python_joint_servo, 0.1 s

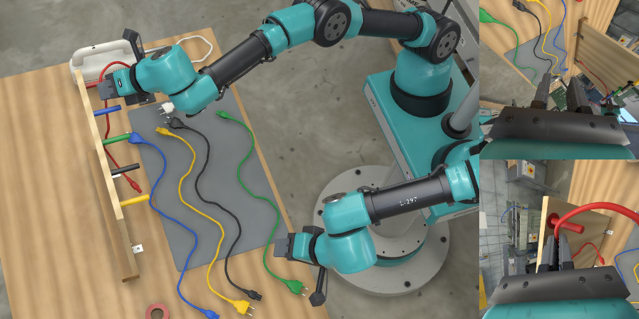R joints -18 56 46 -64 53 -64, 918 -149 405, 72 -32 -61, -69 -35 -63, 5. L joints 0 19 98 13 36 -127, 640 291 305, 47 -42 -77, 76 -25 60, 30. Camera 957 691 1676, -19 -41 -89, -95 31 5
right.servo_j([-0.322, 0.974, 0.806, -1.119, 0.920, -1.115])
right.gripper.move(0.005)
left.servo_j([-0.004, 0.326, 1.711, 0.225, 0.621, -2.210])
left.gripper.move(0.030)

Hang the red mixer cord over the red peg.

right.servo_j([-0.318, 1.030, 0.686, -1.040, 0.932, -1.175])
right.gripper.move(0.000)
left.servo_j([-0.004, 0.326, 1.711, 0.225, 0.622, -2.211])
